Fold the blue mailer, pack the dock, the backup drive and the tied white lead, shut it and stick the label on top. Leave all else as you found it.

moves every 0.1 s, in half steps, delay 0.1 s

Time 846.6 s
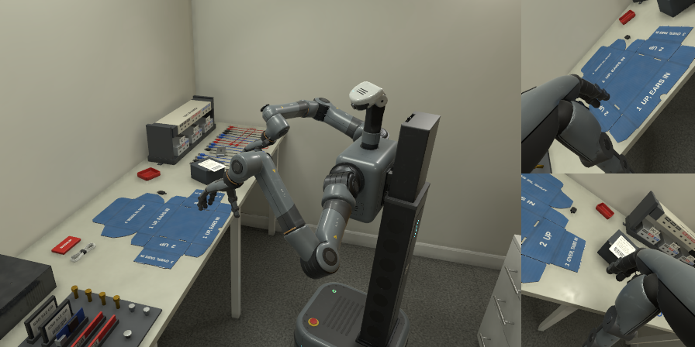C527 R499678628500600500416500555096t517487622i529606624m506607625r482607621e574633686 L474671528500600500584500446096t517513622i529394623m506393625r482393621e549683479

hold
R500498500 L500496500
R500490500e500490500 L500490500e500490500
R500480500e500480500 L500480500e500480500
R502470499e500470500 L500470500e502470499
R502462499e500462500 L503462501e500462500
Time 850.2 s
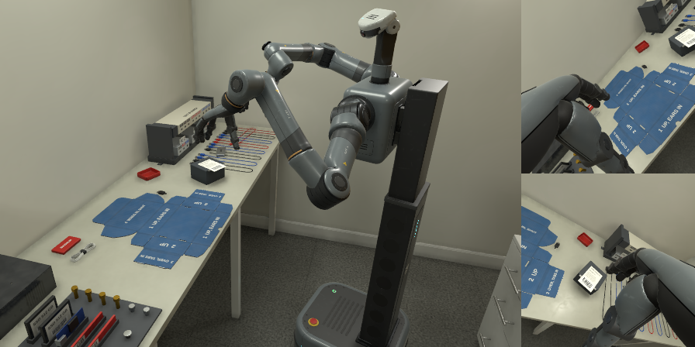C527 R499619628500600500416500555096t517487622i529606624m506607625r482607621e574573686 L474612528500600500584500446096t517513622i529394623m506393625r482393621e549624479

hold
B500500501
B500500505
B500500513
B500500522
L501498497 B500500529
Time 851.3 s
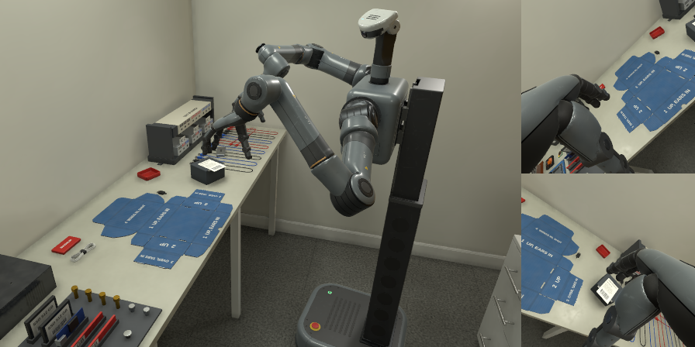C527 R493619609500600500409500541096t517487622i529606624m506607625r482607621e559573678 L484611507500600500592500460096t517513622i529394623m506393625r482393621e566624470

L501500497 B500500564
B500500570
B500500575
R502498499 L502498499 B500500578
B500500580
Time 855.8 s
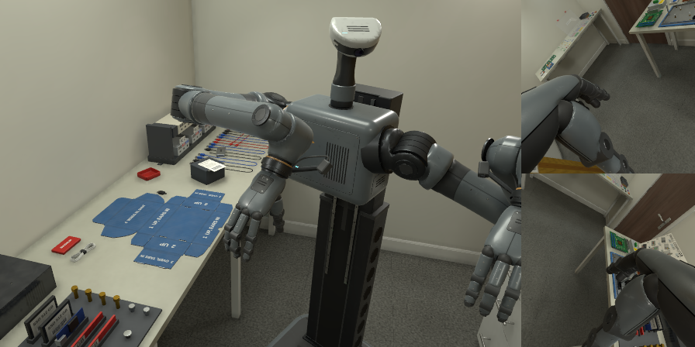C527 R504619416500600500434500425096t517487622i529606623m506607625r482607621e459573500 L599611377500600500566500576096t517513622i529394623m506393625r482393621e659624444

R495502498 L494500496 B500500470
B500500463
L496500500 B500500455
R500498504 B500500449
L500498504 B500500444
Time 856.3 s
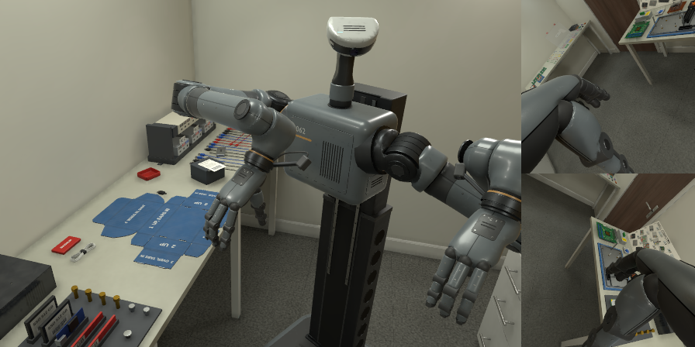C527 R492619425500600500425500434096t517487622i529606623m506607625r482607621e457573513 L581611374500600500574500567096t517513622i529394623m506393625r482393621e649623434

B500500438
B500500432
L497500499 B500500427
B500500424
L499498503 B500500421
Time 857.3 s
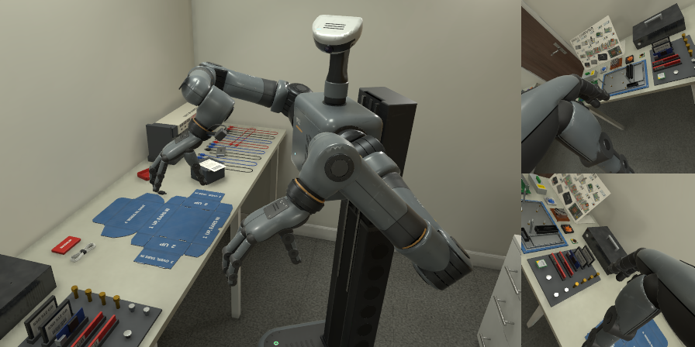C527 R451619479500600500402500482096t517487622i529606623m506607625r482607621e466573573 L501611390500600500598500519096t517513622i529394623m506393625r482393621e590623406

R503498501 B500500417
B500500419
B500500423
B500500427
B500500431
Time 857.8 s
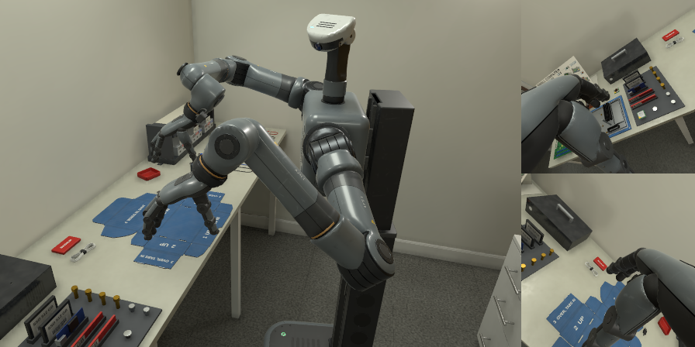C527 R442619517500600500401500512096t517487622i529606623m506607625r482607621e485573602 L463611417500600500599500489096t517513622i529394623m506393625r482393621e552623405

B500500435
B500500442
L502500499 B500500448
R501500497 B500500455
L501500497 B500500462
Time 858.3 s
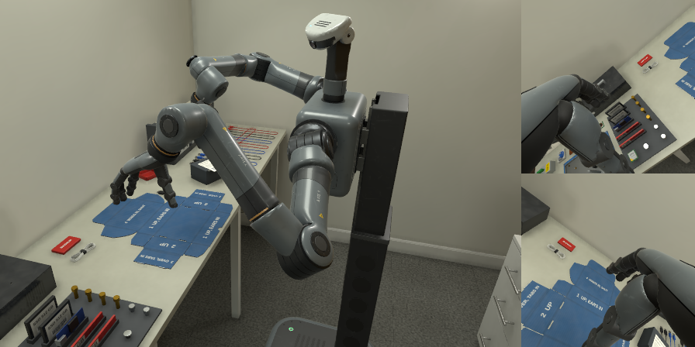C527 R444619547500600500406500535096t517487622i529606623m506607625r482607621e505573619 L441611444500600500594500466096t517513622i529394623m506393625r482393621e525623412

L501500497 B500500469
B500500477
R499498498 B500500485
L503500496 B500500493
R501500497
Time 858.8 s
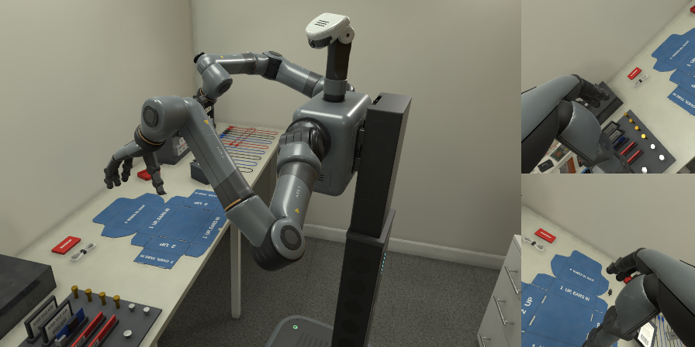C527 R446618560500600500411500545096t517487622i529606623m506607625r482607621e515573625 L433611458500600500590500456096t517513622i529394623m506393625r482393621e513623417

R501500497
hold
hold
hold
hold
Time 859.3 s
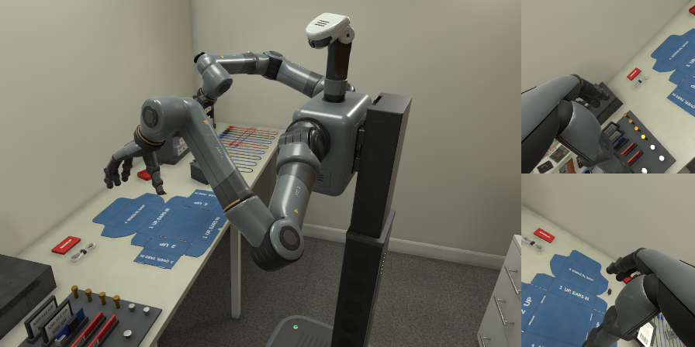C527 R446618560500600500411500545096t517487622i529606623m506607625r482607621e515573625 L433611458500600500590500456096t517513622i529394623m506393625r482393621e513624418

R501502497497500499500
R500510491491502500500
R498518483485504501500e500508504
R499526476476506501500e500510504
R502532468469510500500e502516508
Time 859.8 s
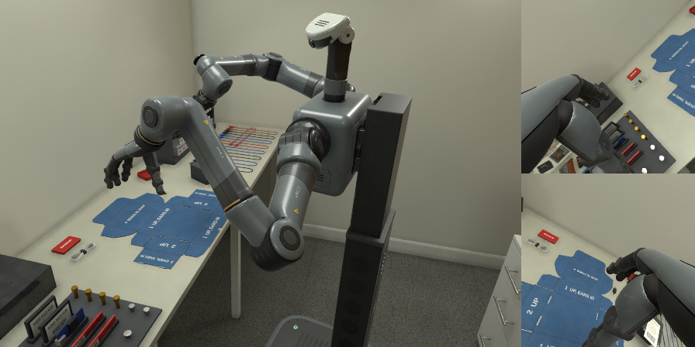C527 R446621558500600494411503546096t517487622i529606623m506607625r482607621e515575626 L433611458500600500590500456096t517513622i529394623m506393625r482393621e513624418

R503540458462512499500e500526509
R504542451452516498500e502528513
R508544444444520495500e502532513
R512544440437526491500e506534517
R517540435430530486500e505542513
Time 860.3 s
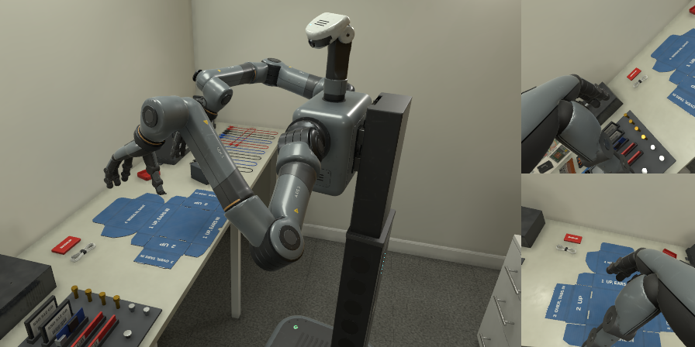C527 R447631544498590456418524553096t517487622i529606623m506607625r482607621e515581628 L433611458500600500590500456096t517513622i529394623m506393625r482393621e513623418

R520534434424534478500e509542518
R522528433418540472500e507548514
R523520439414546463500e511550517
R522512446408550457500e516552519
R518508457407554449500e518554518
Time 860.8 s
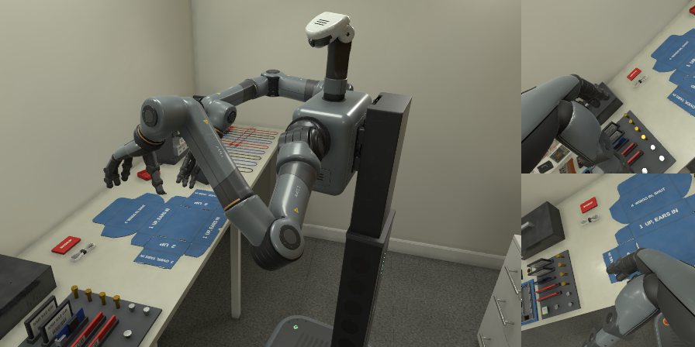C527 R452638525488541410447574541096t517487622i529606623m506607625r482607621e517593632 L433611458500600500590500456096t517513622i529394623m506393625r482393621e513623418

R515500468402556440500e519552515
R511500481401558434500e524560517
R505502497398558428500e529562517
R504508512397556425500
R500514527398556422500e530556511
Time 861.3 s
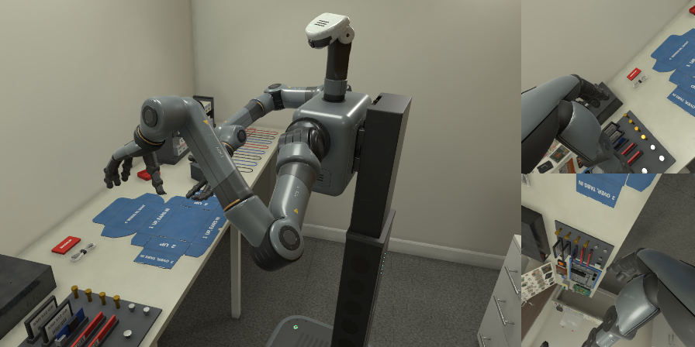C527 R453636518442478422505595469096t517487622i529606623m506607625r482607621e523607636 L433611458500600500590500456096t517513622i529394623m506393625r482393621e513624418

R498522537397556420500e530548510
R499532547396554423500e533552508
R504542556396554427500e537554506
R508550561398554431500e538550505
R513556565401552438500e538546503
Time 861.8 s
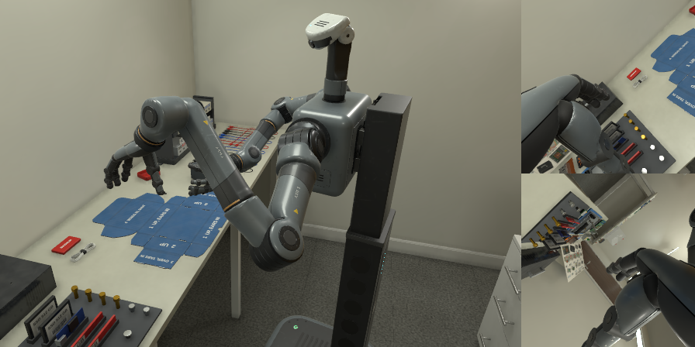C527 R452644531401492487512514402096t517487622i529606623m506607625r482607621e531622638 L433611458500600500590500456096t517513622i529394623m506393625r482393621e513624418

R520560566405554445500e537544502
R527564567410554451500e538542499
R534564566417554459500e538538499
R539564563425552467500e535534498
R543560559432552472500e531530495
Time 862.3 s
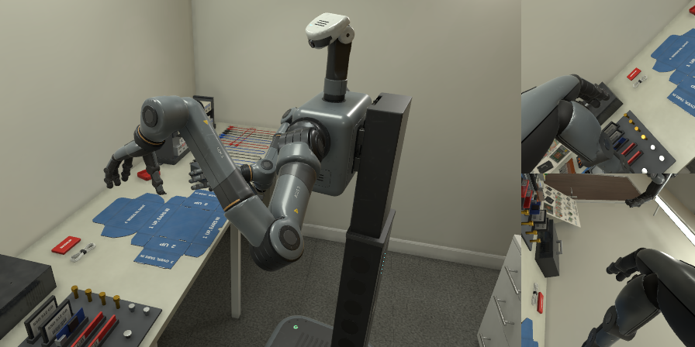C527 R458662550413546518455441433096t517487622i529606623m506607625r482607621e541633639 L433611458500600500590500456096t517513622i529394623m506393625r482393621e513624418

R543556554442550478500e529528494
R545550549449546483500e527524495
R544544543457542486500e525520496
R540536538466538490500e520518495
R536528531474532493500e516514496
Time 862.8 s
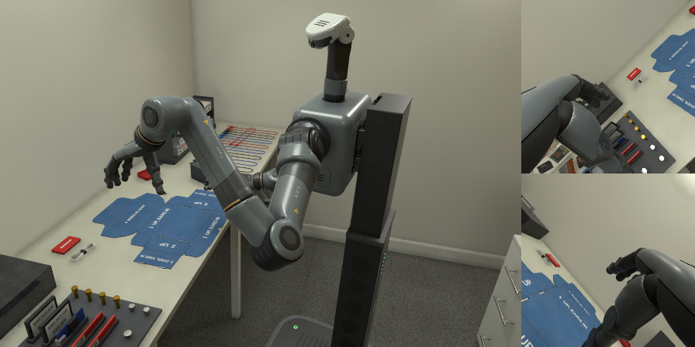C527 R471678564434572520426433496096t517487622i529606623m506607625r482607621e550639638 L433611458500600500590500456096t517513622i529394623m506393625r482393621e513624418

R530522523479524495500e513512495
R522516516487518496500e510508497
R514510511492512497500e505506497
R507504505497506499500e501504497
hold
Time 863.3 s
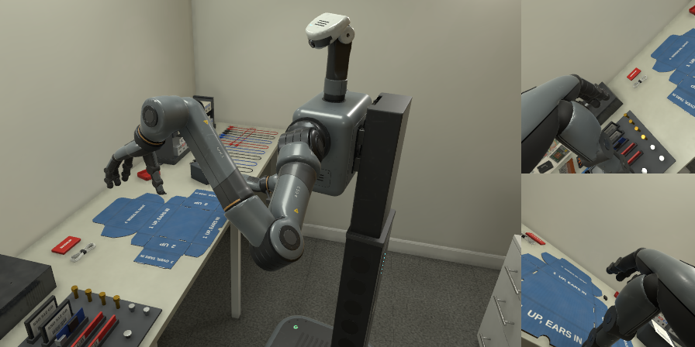C527 R479683570441579519425438524096t517487622i529606623m506607625r482607621e553642638 L433611458500600500590500456096t517513622i529394623m506393625r482393621e513624418

R500500500500500500500
hold
hold
R500502500t500505501i499495501m500494500r500495500 L489526532500508500500t500495501i499505501m500506500r501506500
R500506500t500511502i499489501m500489500r501489500 L476550564500514500500t500489502i499511501m500511500r501511500
R498508501t500511501i499489501m500488500r501488500 L471560575500516500500t500489501i499511501m500512500r501512500
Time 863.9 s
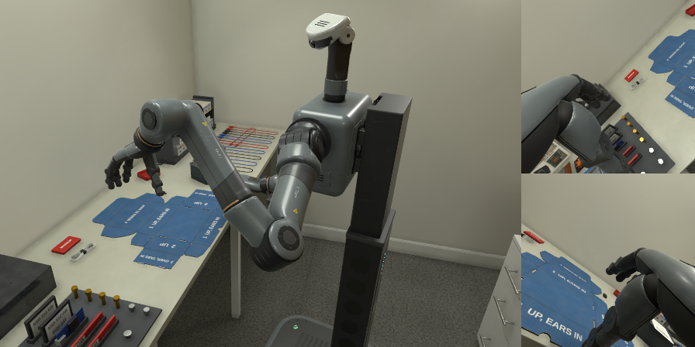C527 R479684570442579520425438525096t517490623i529602624m506603625r482603621e553642638 L431615462500600500588500453096t517510623i529398624m506397625r482397621e512624418

R498508501t500512500i499488500m500488500r501489500 L471560575500516500500t500488500i499512500m500512500r501512500
R500508500t500506500i500498500m500498500 L475560578500516500500t500496500i500501500m500501500r501506500
R502508499t500511501i500493500m500496500r501493500 L477558579500516500500t500488501i500507500m500504500r501506500
R500508500t500504500i500498500r500499500 L482558579500518500500t500496500i500502500r500502500
R500508500t500503500i500496500m500495500r500497500 L484560580501518502500t500496500i500504500m500505500r500504500
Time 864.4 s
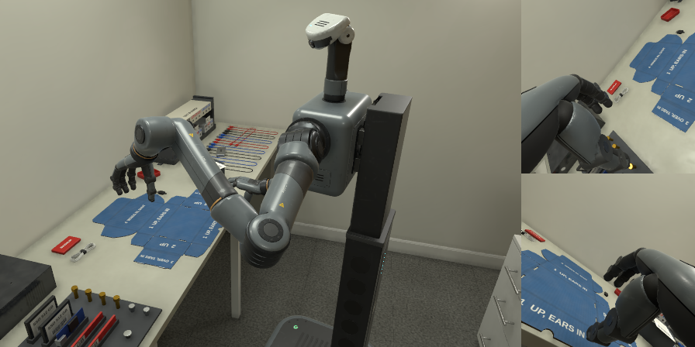C527 R479686570442579520425438525067t517507624i527589625m506591625r484589621e554643637 L424631483501600499580498440067t517494624i527411625m506408625r484411621e506622419

R500508500t500502500i500498500m500499500r500498500 L492560581501516502500m500501500r500502500
R500508500t501517499i499489500m500495500 L497558582502516499500t500484499i499510500m500505500
R500508500t500499500i500499500m500498500 L494558581502516499500t499500500i500501500m500502500
R500508500t499495500m500498500 L489560580501516502500t500493500i500505500m500505500
R500508500t499491500 L484560580501516502500t500508500i500497500m500501500
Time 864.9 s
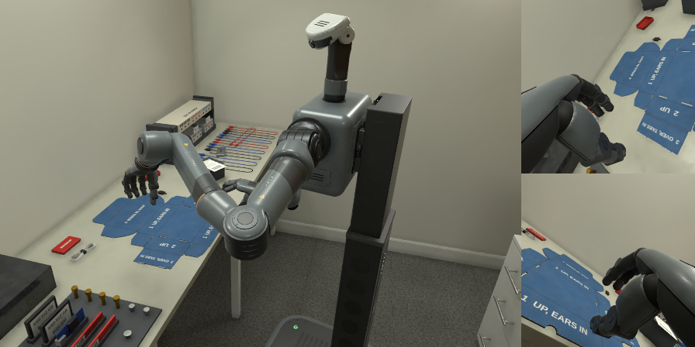C527 R479689570442579520425438525055t517513624i527583625m506586625r484587621e554644636 L422647505501600498569498428055t517486624i527417625m506414625r484413621e497619422

R500508500 L482560579503516501500
R500508500 L482558579503516501500i500497500m500499500
R500508500 L482558579500516500500m500499500
R502508499 L480560580500518500500
R502508499 L481560582501518502500
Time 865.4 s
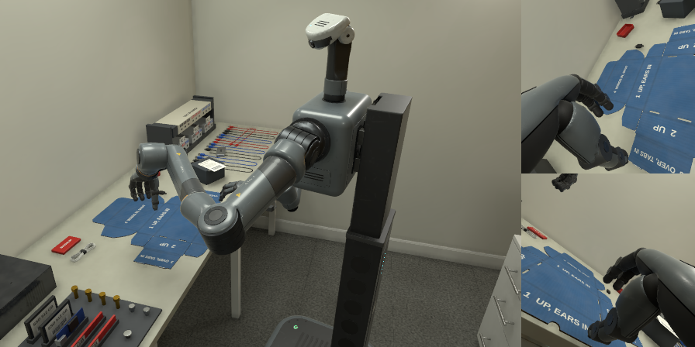C527 R479691570442579520425438525062t517507624i527586625m506586625r484587621e554644636 L417663526501600498557498418061t517492624i527415625m506414625r484413621e483625433

R500508500 L483558581501516502500
R500508500 L483558581501516502500
R501508502e495498498 L480560580502516499500
R500508500 L481560582502516499500
R500508500 L481560582501518502500
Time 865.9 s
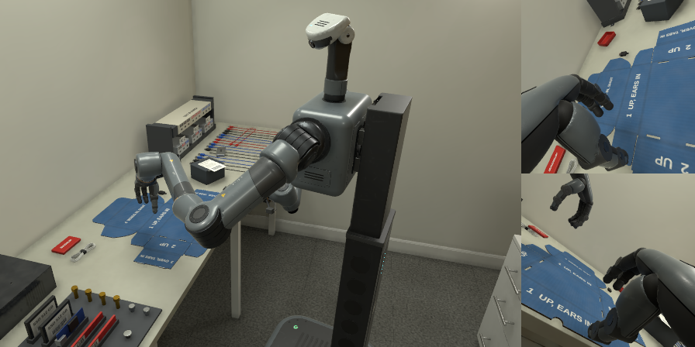C527 R479693570442579520425438525062t517507624i527586625m506586625r484587621e554645635 L412679548502600498544498410061t517492624i527415625m506414625r484413621e473635451

R500508500500502500500 L483560581501518502500
R501508502 L482558579501516502500
R500508500 L481558582501516502500
R500508500 L481558582500516500500
R500508500 L483554576500516500500
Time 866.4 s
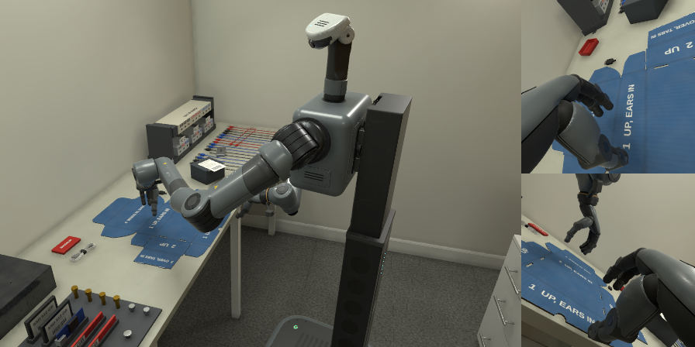C527 R479695570442579520425438525062t517507624i527586625m506586625r484587621e554646634 L407694569501600498528498404061t517492624i527415625m506414625r484413621e467639474

L490534547501510502500
L497512517
hold
hold
L501534502500502500500
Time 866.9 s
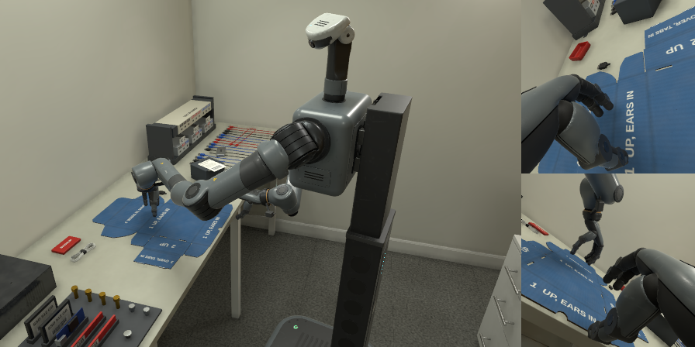C527 R479696570442579520425438525062t517507624i527586625m506586625r484587621e554646634 L405700577501600498523498403061t517492624i527415625m506414625r484413621e466639488

L503564505500506500500
L505564504
L503542501
L512520494
L523518484i500498500
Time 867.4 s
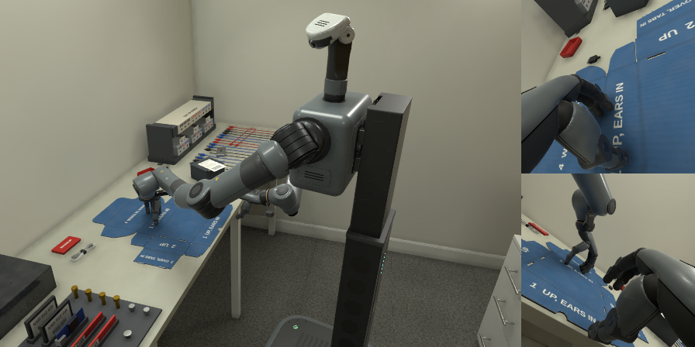C527 R479696570442579520426438525062t517507624i527586625m506586625r484587621e554646634 L406711578500600499520499402061t517492624i527416625m506415624r484413621e467641492

L529518483i500499500
L531518482
L533518481i500501500
L532518479
L521518485t502502500i500502500
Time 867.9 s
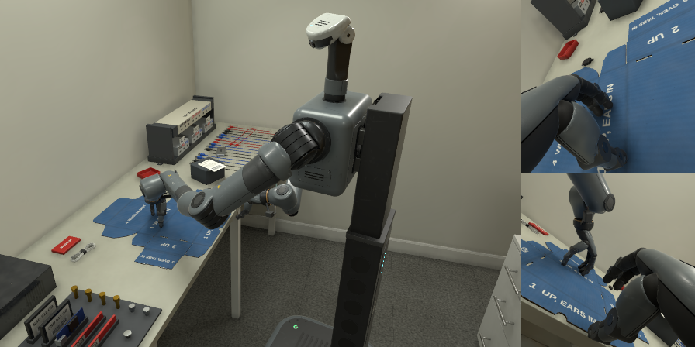C527 R479696570442579520426438525062t517507624i527586625m506586625r484587621e554646634 L412711575499600500520500402062t515491624i527412625m506413624r484414621e470644485

L509518491t503502500i500503500
hold
Li500503500m500502501
Lt504502500i500503500
hold
L504514494t504505500i500501500m500498501r500498500
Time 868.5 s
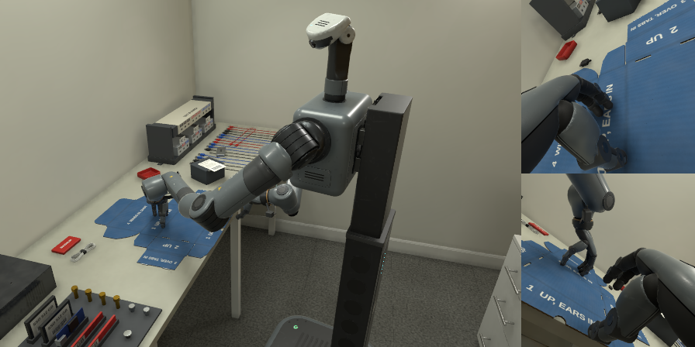C527 R479696570442579520426438525062t517507624i527586625m506586625r484587621e554646634 L413711575499600500520500402062t516492623i527413625m506414624r484414621e470645483

L502502495t503511500i501493500m500492501r499492500
L498490496496502497500t501518499i501486500m500484501r499488500
L488488504497512499500t498513499i502484500m500480500r499486500
L479490511500522500500t497506499i501491500m500486499
L478496514502526499500t498500500m500497499
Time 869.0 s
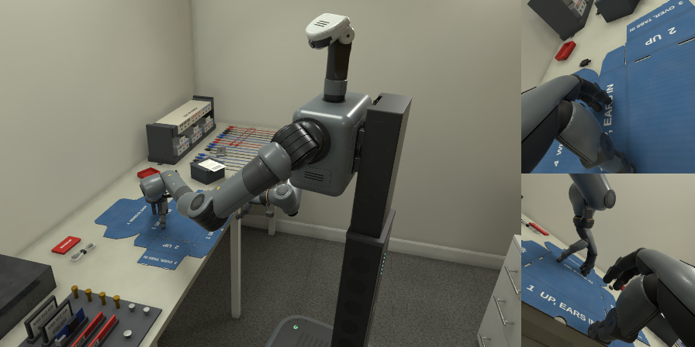C527 R479696570442579520425438525062t517507624i527586625m506586625r484587621e554646634 L412710574500600499516499401094t519509623i528400625m506398625r483401621e469643483

L480496513502524499500m500503499
L488502506502514499500m500503500
L496508502m500502500
L499518498
L502522499
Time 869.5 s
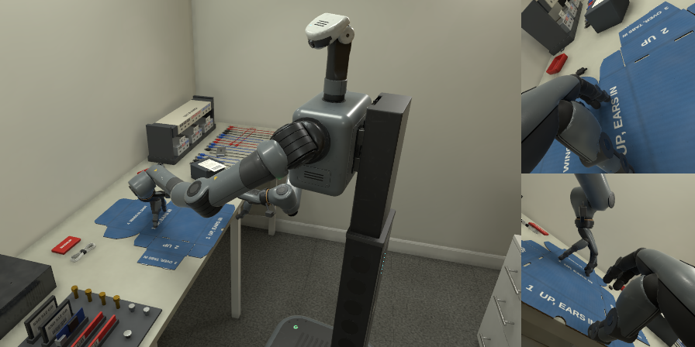C527 R479696570442579520425438526062t517507624i527586625m506586625r484587621e554646634 L409710577501600500500500400096t517510623i529397625m506396624r482397621e466639492

L511516495
L521516489498500501500
L527514486m500500501
L529514485
Lm500502502
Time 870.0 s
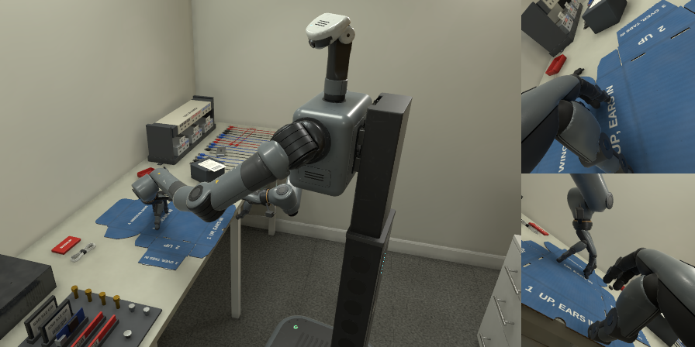C527 R479696570442579520425438525062t517507624i527586625m506586625r484587621e554646634 L411711576499600502500502400096t516509623i529397625m506395624r482397621e468641488

Lm500503502
Lt502500500m500504502
L503514496m500505501
Lm500505501
Lt502500500m500506501
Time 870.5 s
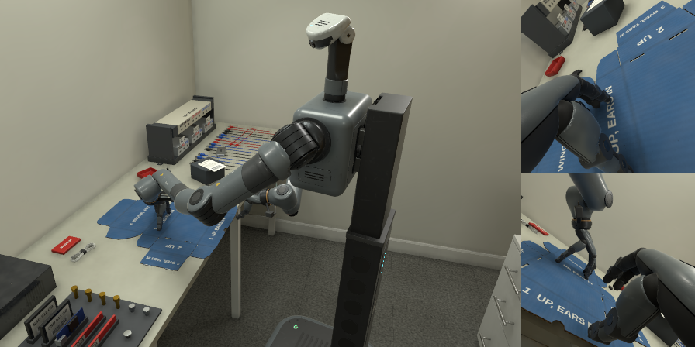C527 R479696570442579520426438525062t517507624i527586625m506586625r484587621e554646634 L413711575499600502500502400096t516510623i529397625m506394624r482397621e468642486

R498504501 L504514495
R498518505502498504500 L508514494t503499500
R498534510503498510500 L514514493m500506501
R498542510504498512500 L516514492m500507501
R496546506503498510500e495510485 L516514492
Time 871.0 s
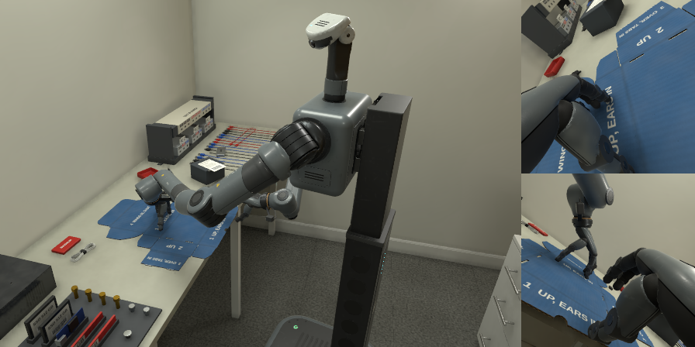C527 R479701571438576521428435524062t517507624i527586625m506586625r484587621e554647634 L414711575499600502500502400096t518510622i529397625m506395624r482397621e469643485

R496546505503498510500 L510520493t501498500m500507502
R493540504502500508500 L504526495
R496526502502500504500 L502532495t501495501
R496510500 L502536495t501494501
L501538493
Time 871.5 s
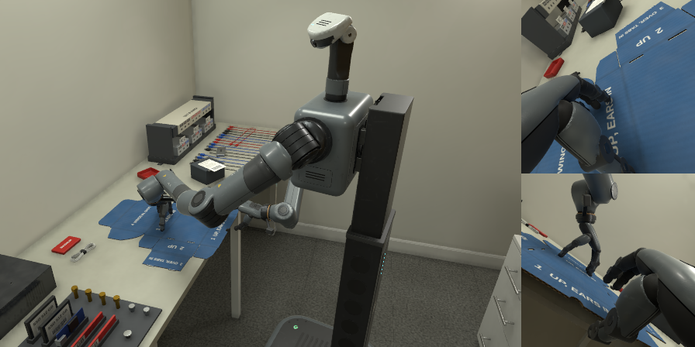C527 R478710572432570522433429521062t517507624i527586625m506586625r484587621e554650629 L415711575498600503500503400096t518511622i529397625m506397624r482397621e469643485

L501538493t500493501
hold
L502538495t499493502
hold
R496502505 Lt499492502
hold
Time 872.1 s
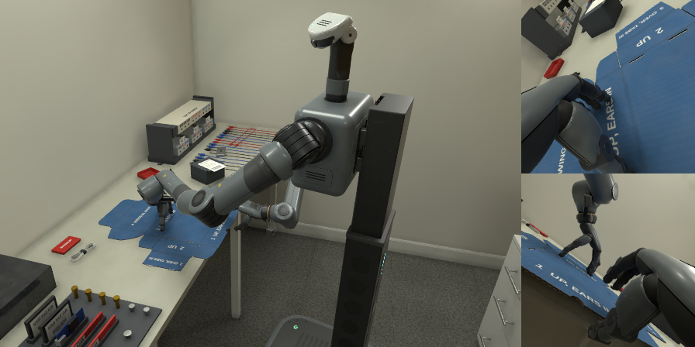C527 R478710572433571522433429521062t517507624i527586625m506586625r484587621e554650629 L415712575498600503500503400096t518512622i529397625m506398624r482397621e469643485

R492502502 L502538490t498492502m500504503
R480504505
R470504511 Lm500503503
R464504514 Lt498492501
R466498513496500497500 Lm500503502
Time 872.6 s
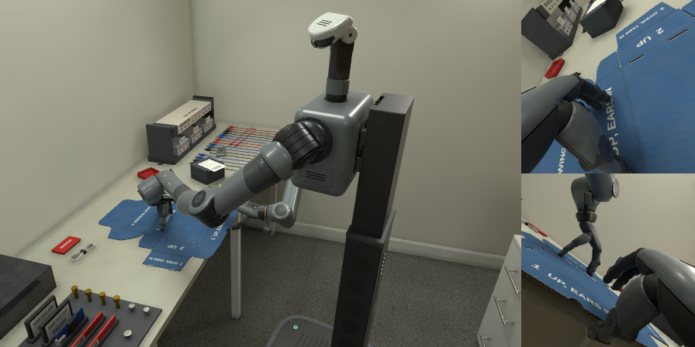C527 R475710573433571522433429521062t517507624i527586625m506586625r484587621e553650629 L415711575498600503500503400096t518512622i529397625m506398625r482397621e469643485

R471474513495498489500e489476522 Lm500503502
R476446510495500480500e490462537 Lt498493501
R473432509493500477500e492460538 Lt497494501
R471432510493500477500t500502500e495460534
R467436510493500477500e490460530
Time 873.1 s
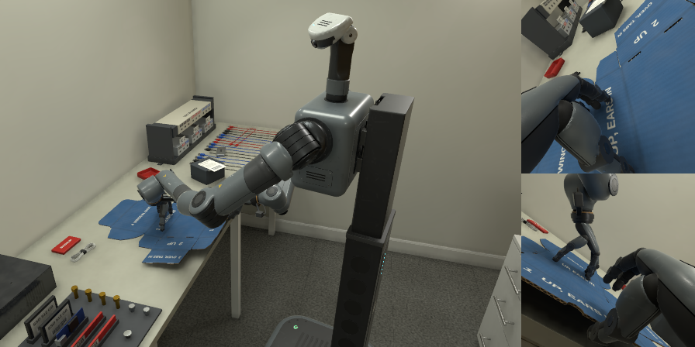C527 R469698575443580518424440524064t517505624i527586625m506586625r484587621e550643635 L415711575498600503501503400096t517510622i529397625m506397625r482397621e469643485

R463438512493500477500t500503500e485460523
R457440513492500475500t500503500e481460521
R454442515492500475500t500504500e477460516 Lm500503501
R449446515493500477500e472462512
R446450516493500477500e468460507
